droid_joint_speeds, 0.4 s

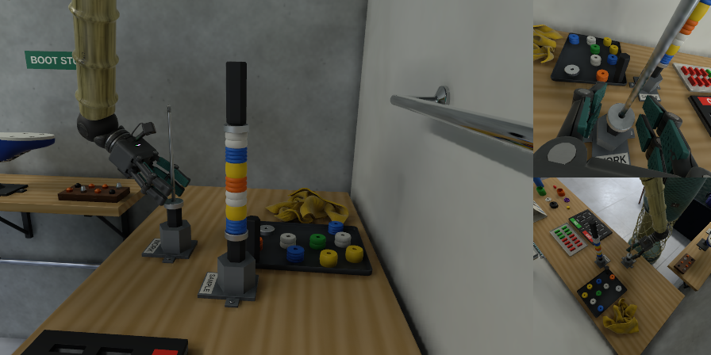R joints 134 19 23 133 68 81 162, 619 -302 148, 43 -71 -56, -85 -52 0, 55. Torso joints 585. Base. Camera 301 -1048 404, 59 76 -28, 79 -61 2

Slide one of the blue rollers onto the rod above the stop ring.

[-0.03, -0.14, 0.21, -0.33, 0.41, 0.07, -0.17, 0.51, 0.000, 0.000, 0.000, 0.000]
